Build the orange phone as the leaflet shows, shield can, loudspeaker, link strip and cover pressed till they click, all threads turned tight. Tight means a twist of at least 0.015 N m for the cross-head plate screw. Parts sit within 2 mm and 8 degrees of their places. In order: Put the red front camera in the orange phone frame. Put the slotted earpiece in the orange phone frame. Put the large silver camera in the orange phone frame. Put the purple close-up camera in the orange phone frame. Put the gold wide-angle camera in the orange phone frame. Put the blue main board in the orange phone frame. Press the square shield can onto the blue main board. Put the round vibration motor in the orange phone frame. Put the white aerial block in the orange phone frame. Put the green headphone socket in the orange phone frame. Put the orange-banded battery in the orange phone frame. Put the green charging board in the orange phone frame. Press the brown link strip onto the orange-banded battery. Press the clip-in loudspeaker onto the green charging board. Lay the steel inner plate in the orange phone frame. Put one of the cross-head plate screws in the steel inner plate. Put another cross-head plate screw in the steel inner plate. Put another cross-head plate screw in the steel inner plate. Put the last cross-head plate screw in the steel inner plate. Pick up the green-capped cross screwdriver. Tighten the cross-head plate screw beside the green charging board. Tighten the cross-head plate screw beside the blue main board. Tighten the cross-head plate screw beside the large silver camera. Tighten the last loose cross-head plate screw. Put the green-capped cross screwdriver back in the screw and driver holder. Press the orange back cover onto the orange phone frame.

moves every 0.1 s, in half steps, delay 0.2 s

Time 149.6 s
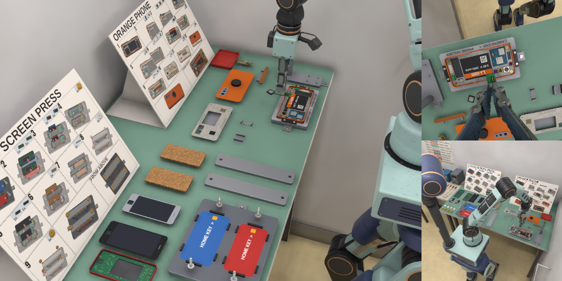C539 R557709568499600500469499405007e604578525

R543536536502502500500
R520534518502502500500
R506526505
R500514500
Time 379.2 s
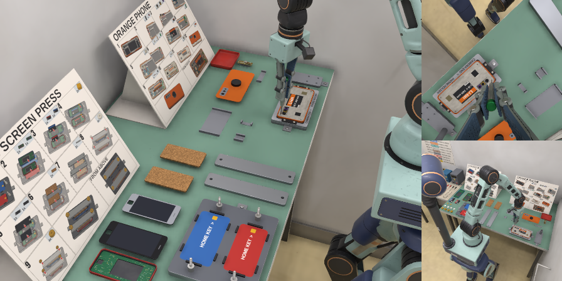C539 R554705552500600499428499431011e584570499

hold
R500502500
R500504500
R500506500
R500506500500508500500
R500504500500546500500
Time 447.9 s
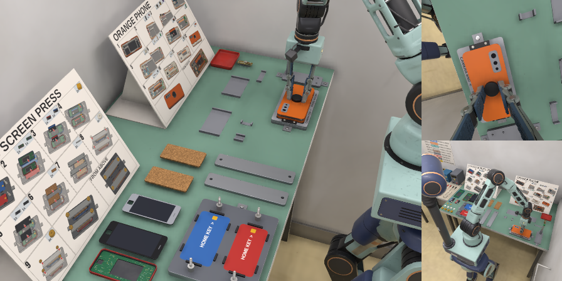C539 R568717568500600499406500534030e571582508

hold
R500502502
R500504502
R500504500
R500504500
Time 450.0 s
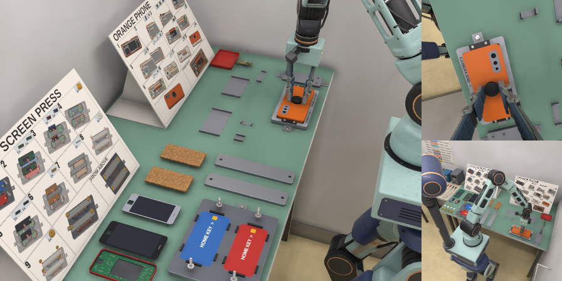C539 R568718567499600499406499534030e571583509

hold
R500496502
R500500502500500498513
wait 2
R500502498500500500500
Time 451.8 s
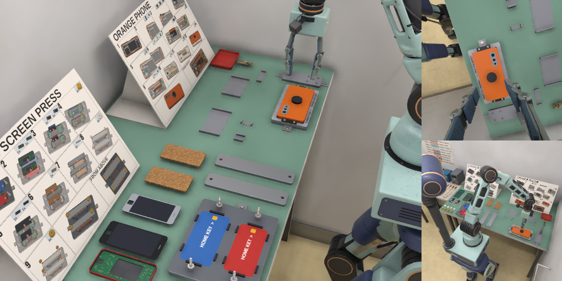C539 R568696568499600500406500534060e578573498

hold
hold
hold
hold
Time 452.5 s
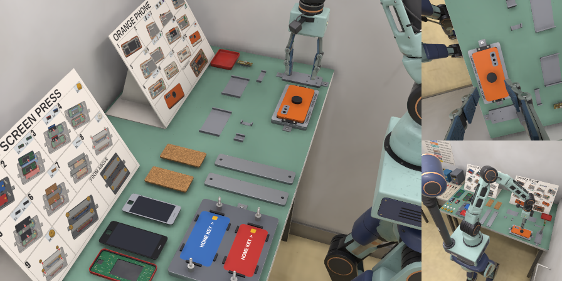C539 R568696568500600499406500534060e578573498

done
